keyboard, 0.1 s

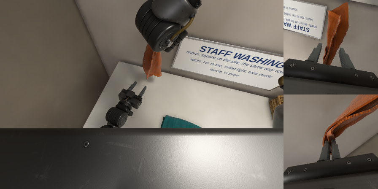R 61 231 498, -10 15 98, -44 88 -18, 7. L -11 510 310, 48 16 86, -88 1 48, 51. Base. Head 0 63. Camera 818, 0 89 45, 100 0 0

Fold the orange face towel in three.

R> x1
